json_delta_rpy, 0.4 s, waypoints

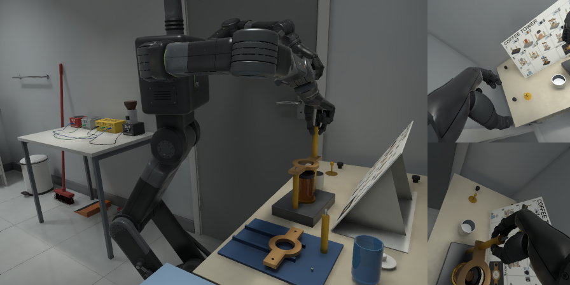R 466 -10 257, -1 0 -100, 69 72 -1, 10, tips 15 34 123, 24 59 125, 6 59 125, -10 40 61, -21 40 55. L 450 289 417, 0 0 -100, -95 30 0, 70, tips 15 -4 124, 24 -89 126, 6 -90 126, -10 -40 66, -22 -39 59. Base. Camera 369 -1037 503, -23 94 -27, 97 23 -5

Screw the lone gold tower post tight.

{"right": {"position": {"x": 0.4, "y": -0.1, "z": 0.7}, "rotation": {"roll": 0.1, "pitch": -0.2, "yaw": -46.3}, "grip": 0.00, "thumb": {"thumb_x": 1.0, "thumb_y": 9.4, "thumb_z": -2.8}, "index": {"index_x": -1.2, "index_y": -6.1, "index_z": -1.9}, "middle": {"middle_x": 0.3, "middle_y": -6.7, "middle_z": -2.7}, "ring": {"ring_x": 0.1, "ring_y": 0.9, "ring_z": -4.5}, "little": {"little_x": -0.3, "little_y": 0.8, "little_z": -3.2}}, "left": {"position": {"x": 0.2, "y": -0.7, "z": -0.3}, "thumb": {"thumb_x": 0.1, "thumb_y": -0.1, "thumb_z": 0.0}, "index": {"index_x": 0.0, "index_y": -0.2, "index_z": 0.0}, "middle": {"middle_x": 0.0, "middle_y": -0.2, "middle_z": 0.0}, "ring": {"ring_x": 0.0, "ring_y": 0.0, "ring_z": -0.6}, "little": {"little_x": 0.3, "little_y": 0.0, "little_z": 0.1}}, "base": {"forward": -0.1, "left": 0.1, "turn_left": 0.0}}
